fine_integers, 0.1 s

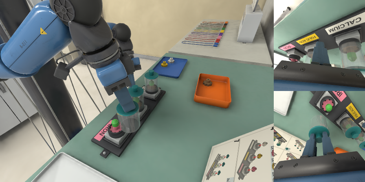R 430 -147 174, 19 16 -97, -67 75 0, 20. L 345 52 64, 29 -35 -89, 77 64 0, 0. Base. Camera 574 -387 403, -35 74 -58, 92 39 -7
42970,-14738,17401,-10372,27145,1226,1993,34499,5241,6356,11449,24521,-2776,0,0,0,0

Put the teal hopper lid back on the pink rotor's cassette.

39112,-14265,18076,-10383,27179,1287,0,34431,5249,6382,11448,24517,-2767,0,-16,10,0
